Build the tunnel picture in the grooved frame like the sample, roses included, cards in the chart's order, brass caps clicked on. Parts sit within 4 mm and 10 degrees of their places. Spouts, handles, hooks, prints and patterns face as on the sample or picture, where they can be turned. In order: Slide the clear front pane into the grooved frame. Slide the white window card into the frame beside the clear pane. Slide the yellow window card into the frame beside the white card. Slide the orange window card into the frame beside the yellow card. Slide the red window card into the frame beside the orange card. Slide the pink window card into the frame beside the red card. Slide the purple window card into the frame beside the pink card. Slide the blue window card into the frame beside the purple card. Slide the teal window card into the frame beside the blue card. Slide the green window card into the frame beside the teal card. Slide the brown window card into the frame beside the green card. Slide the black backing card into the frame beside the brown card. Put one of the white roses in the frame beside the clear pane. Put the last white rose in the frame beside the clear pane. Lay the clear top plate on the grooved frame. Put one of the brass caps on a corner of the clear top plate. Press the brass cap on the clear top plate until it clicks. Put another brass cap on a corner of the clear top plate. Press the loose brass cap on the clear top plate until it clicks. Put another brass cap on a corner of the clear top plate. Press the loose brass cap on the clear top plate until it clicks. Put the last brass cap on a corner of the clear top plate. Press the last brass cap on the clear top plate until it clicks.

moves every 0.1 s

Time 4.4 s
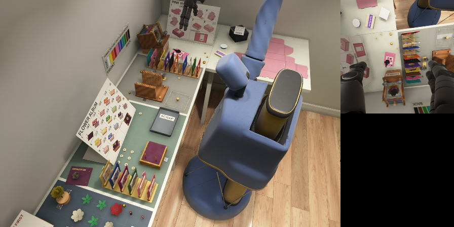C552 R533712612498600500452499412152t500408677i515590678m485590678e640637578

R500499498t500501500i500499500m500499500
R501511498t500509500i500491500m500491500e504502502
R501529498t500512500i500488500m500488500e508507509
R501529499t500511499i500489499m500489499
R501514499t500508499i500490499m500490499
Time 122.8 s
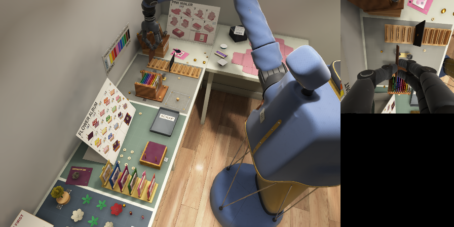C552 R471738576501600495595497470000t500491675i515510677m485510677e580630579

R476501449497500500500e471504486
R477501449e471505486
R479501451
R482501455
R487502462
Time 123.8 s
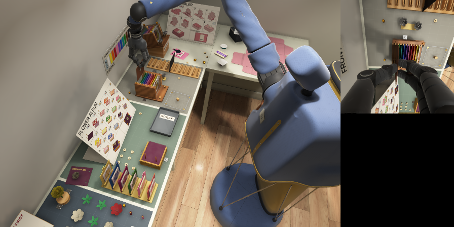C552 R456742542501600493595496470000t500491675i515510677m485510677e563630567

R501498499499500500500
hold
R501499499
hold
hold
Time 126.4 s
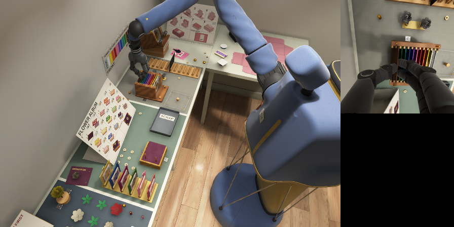C552 R455765541505600499595495470000t500490676i515509678m485509677e553638566

R501502498
hold
R501499499
hold
hold
Rt500511495i500491496m500491496
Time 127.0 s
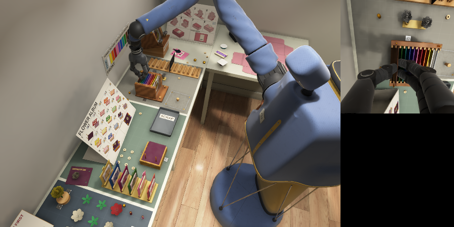C552 R455766541505600499595495470000t500490676i515509678m485509677e553638566

Rt500504499i500497499m500497499
Rt500499500i500501500m500501500
Rt500498500i500502500m500502500
Rt500497500i500503500m500503500
hold
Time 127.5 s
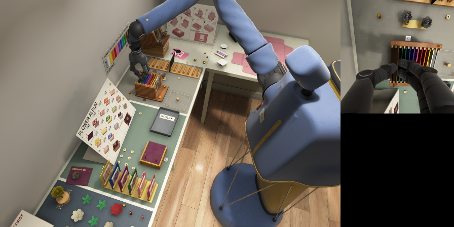C552 R455766541505600499595495470002t500487676i515512678m485512677e553638566

hold
Ri500501500
R502496500m500499500
R506487504m500499500
R512479511t500499500i500501500m500501500
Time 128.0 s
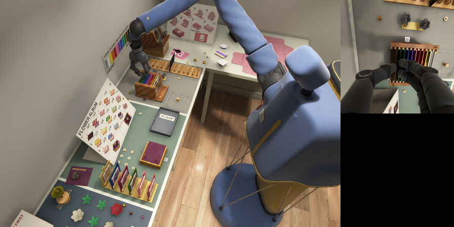C552 R457763542505600499595495470004t500486677i515513678m485512678e554637567

R524484523500500501500t500498500
R535494534i500501500
R540500540501500501500e538510534
R540501541501500501500e539512533
R540501540
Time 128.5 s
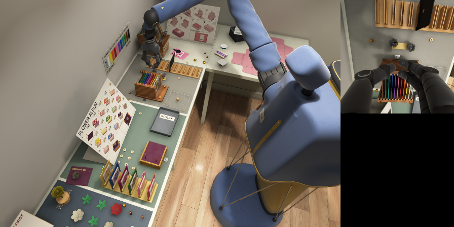C552 R475761562502600499595498470007t500484677i515514678m485514678e574639582

R540500539501500500500
R540501539501500501500
R540501540
R539501540
R537500538501500500500
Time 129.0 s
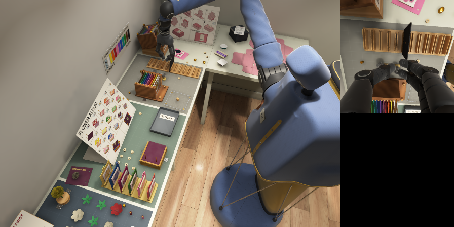C552 R496762584500600499595499470007t500484677i515514678m485514678e599646596

R532501532e532505511
R527501526501501500500e524497504
R518501517
R511503510
R505503505
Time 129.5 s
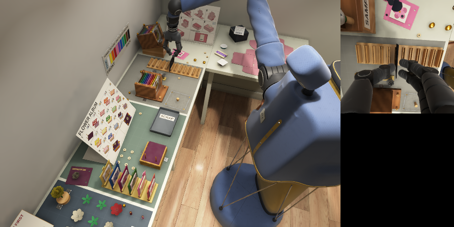C552 R506765594500600499595500469007t500484677i515514678m485514678e612648600

R502500501501500500500
hold
hold
R501498499
hold
hold
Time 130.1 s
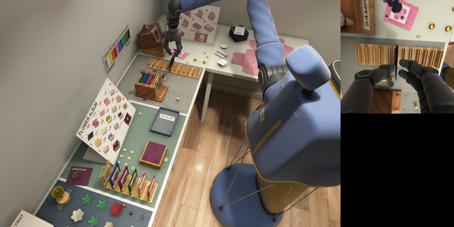C552 R506765595500600500595500469007t500484677i515514678m485514678e612648600

R500503499
R500508499500500499500
R501512499
R501512499
R501508499
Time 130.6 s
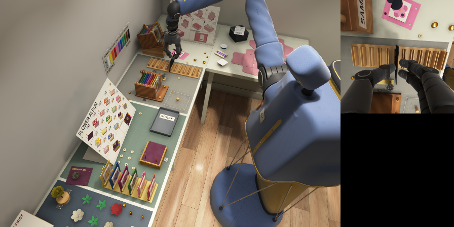C552 R506771595501600500595499469007t500484677i515514678m485514678e610650601

R501503499
hold
hold
Rt500504500i500496500m500497500
R501499499t500505500m500496500
Rt500505500i500495500
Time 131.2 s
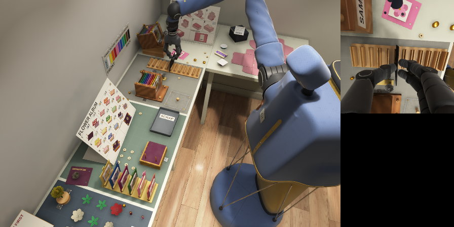C552 R506771595501600500595499469002t500487677i515512678m485512678e609650601

Rt500505500i500495500m500496500
Rt500501500i500499500m500501500
Rt500507497i500495498m500496498
Rt500513493i500491495m500491496
Rt500517491i500487493m500487494
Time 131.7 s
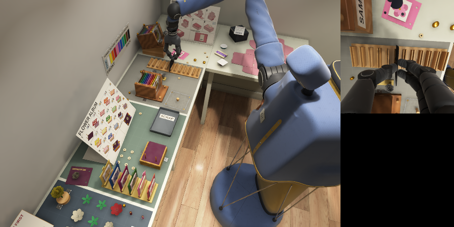C552 R506771595501600500595499469000t500490676i515510678m485510677e609650601

Rm500488495
Ri500487494m500487495
Ri500487495
Rm500488495
hold
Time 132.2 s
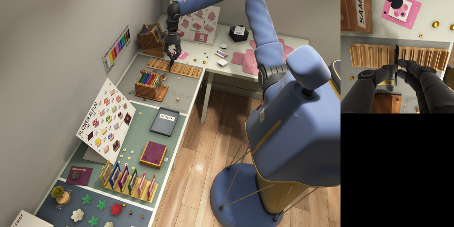C552 R506771594501600500595499469000t500491676i515509678m485510677e609650601

R501496499
R502485499
R501473497
R498461489
R495454481499500500500
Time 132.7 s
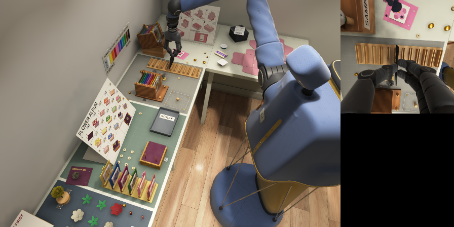C552 R506762593500600500595499469000t500491676i515509678m485510677e611645599

R493450476498500499500
R490452475498500499500
R480460472498500500500
R469470470498500500500
R460484470498500499500e457480473
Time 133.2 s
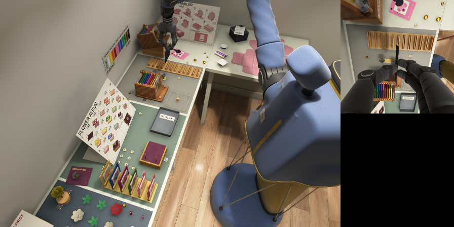C552 R496740579501600497595498469000t500491676i515509678m485510677e604632589

R454495472498500499500e452486473
R452500472498500500500
R452500472497500501500
R454500471
R457500469498500501500
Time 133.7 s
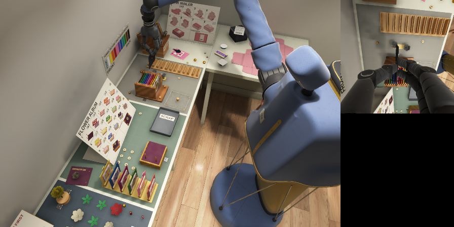C552 R471739564503600493595495469000t500491676i515509678m485510677e578626574

R462500465
R467501463
R476502466e474510490
R484503471e480513497
R492504481499500501500
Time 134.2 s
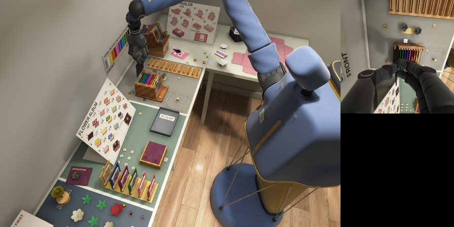C552 R454741546503600493595495469000t500491676i515509678m485510677e562628564

R496504488
R499502494
R501500497
hold
R501499499
